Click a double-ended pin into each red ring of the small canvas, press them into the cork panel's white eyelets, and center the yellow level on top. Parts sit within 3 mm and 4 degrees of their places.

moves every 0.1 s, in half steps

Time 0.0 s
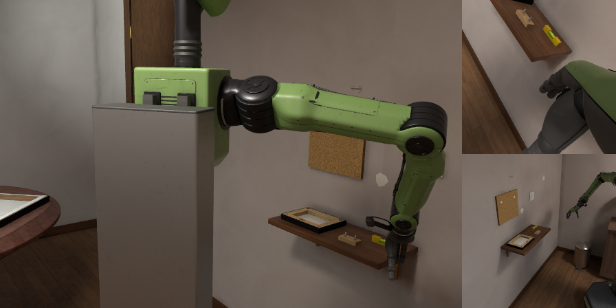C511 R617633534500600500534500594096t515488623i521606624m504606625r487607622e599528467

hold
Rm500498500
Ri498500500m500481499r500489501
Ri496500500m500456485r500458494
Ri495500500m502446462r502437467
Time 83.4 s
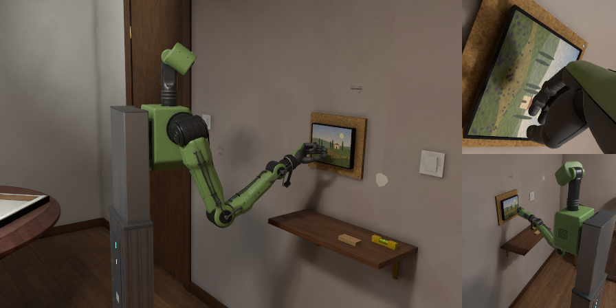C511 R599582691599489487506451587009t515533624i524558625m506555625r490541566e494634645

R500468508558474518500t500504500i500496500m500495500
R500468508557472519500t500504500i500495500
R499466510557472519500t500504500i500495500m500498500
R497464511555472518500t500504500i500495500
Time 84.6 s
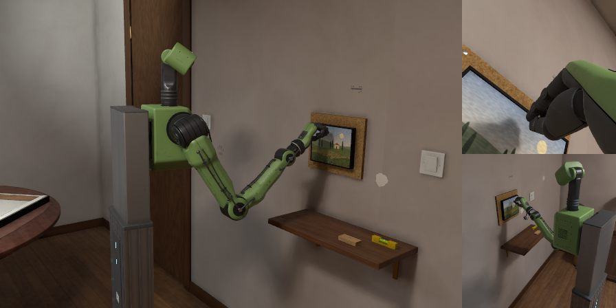C511 R601562702589509546508400503000t515541624i524550626m506549625r490541562e507628649

R516500515504498501500
Rm500499499r500501498
Rr500501500
Rr500500501
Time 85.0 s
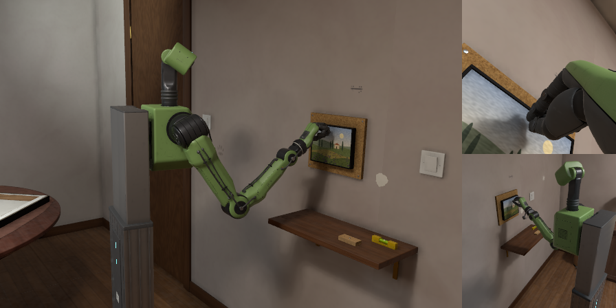C511 R602562703588509546509400502000t515541624i523550626m507550625r490542560e508627651

hold
Rr500500501
Rr500500501
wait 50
R506498506
R513496510
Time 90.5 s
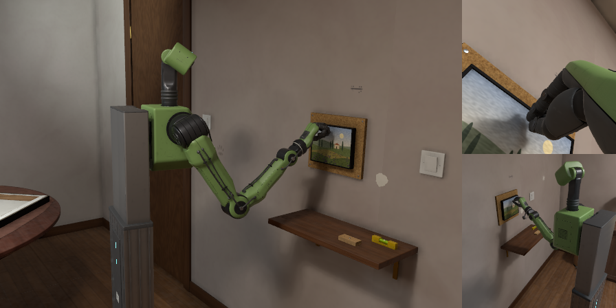C511 R603562703588509546509400502000t515541624i523550626m507550625r490541562e508627651

R516496513
R514500511501500501500
R513500510
R511500508
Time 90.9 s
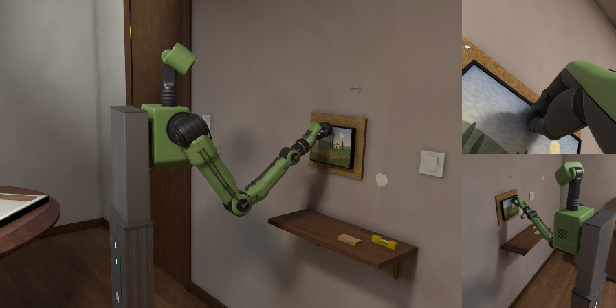C511 R606562706588509547509400501000t515541624i523550626m507550625r490541562e510625653

R510500510501500501500
R511500511i500499499
R517502514501500501500
R521504515
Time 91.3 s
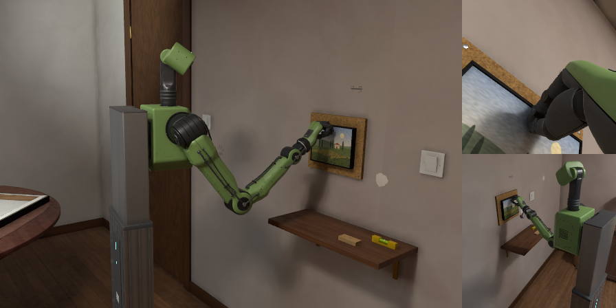C511 R607561706588508547509400500000t514539625i523546624m507549625r490541562e511624654

Rt501508497i500501500m499498499
R518508513t502516494i499498498m499494497
R507508504t504527488i498493496m499490494r500500498
R494508494497500500500t505528487i498492495m499490494r500500497
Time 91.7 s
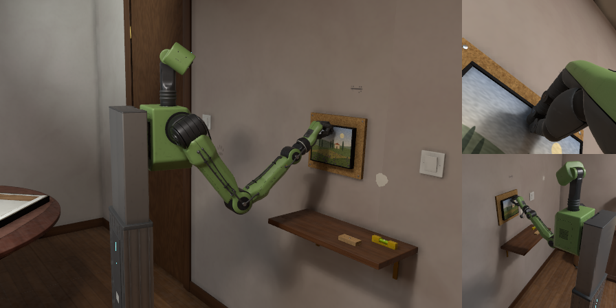C511 R607561706588508547509400500000t514541624i522546624m506548624r490541561e511624654

R479506485496502499500t504526489i498492496
R466500475t503521492i497494497m498493496r500501498
R463498472497502497500t503524488i496491495m498490494r500501498
R469498475497502497500t502519491i497492496m499492495r500501498
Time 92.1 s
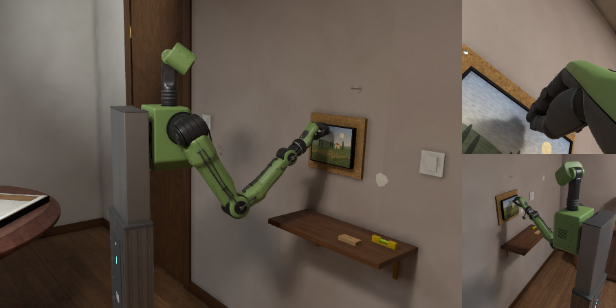C511 R601562702588509546508400503000t515544623i524549625m505548624r490542558e508627650

R484500487t503522489i497490495m500490494
Rt503522489i495489495r500501499
R500498503500500500500
R499498501t502513495i497492497m502496498r500501498
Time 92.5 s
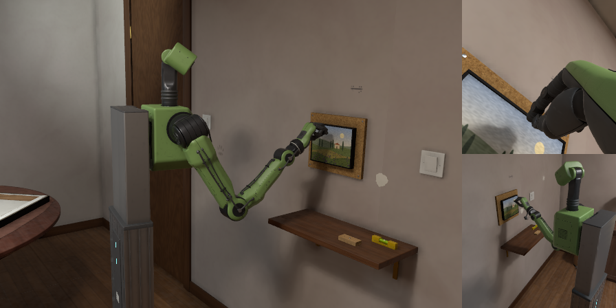C511 R599562701589509546508400504000t514547622i522550625m503546623r490543556e506628648

Rt502508496i500494497m502498499
Rt500501499i501502501m501496497
Rt499483503i501521504m499491484r500499501
Rt497463504i497541502m500491466r500498505
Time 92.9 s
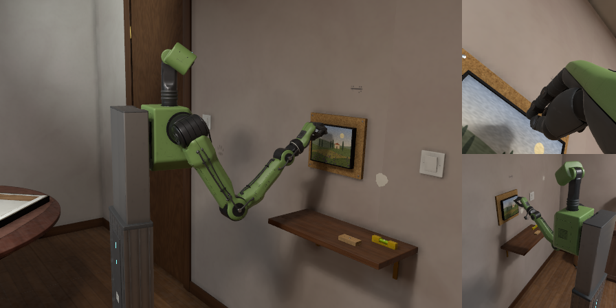C511 R599562701589509546508400504000t516543623i525558628m505543619r490543555e506628648

R500500500t496448501i494546497m500499459r500498508
Rt499458498i492532495m500506471r500499507
Rt502476496i495517495m501506487r500499506
Ri497507497m501503496r500499504
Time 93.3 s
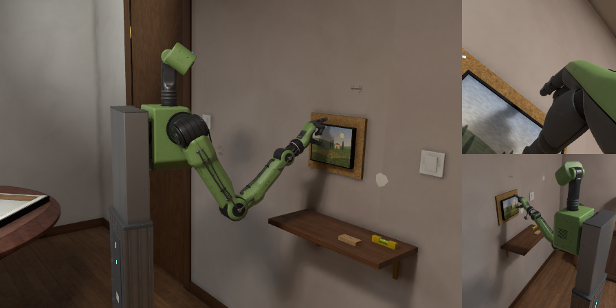C511 R599562700589509546508400504068t514490624i517603625m505543576r490541564e506628648

hold
hold
Ri499500500m501499499
hold
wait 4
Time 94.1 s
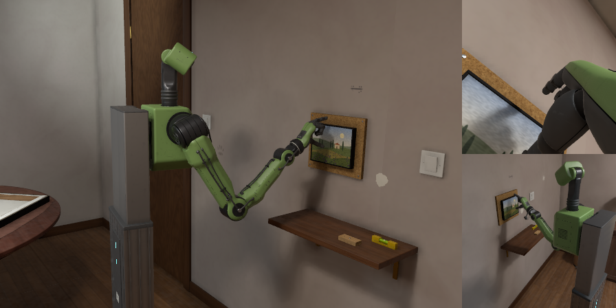C511 R599562700589509546508400504072t515488623i515606623m507543574r490540566e506628648

R507512484500498500500t500508502i500492502
R517528466501496499500t500516502i500482502
R524544442500492497500t500515501i500483501
R528554423500488497500t500510500i500488500
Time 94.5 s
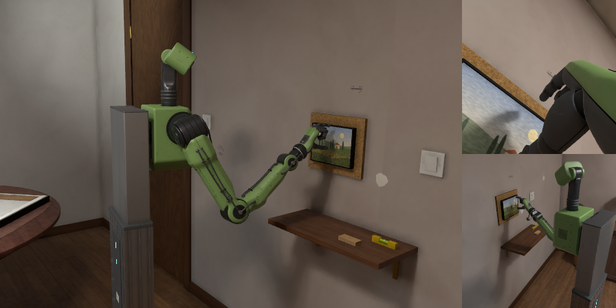C511 R602567694587508548507400504050t515502625i515589625m507543574r490540566e508629637

R526558408500482497500t500509499i500488500
R520558397497476500500t500511500i500488500
R513554390494472503500t500511500i500488500
R508548384490468507500t500511500i500495500
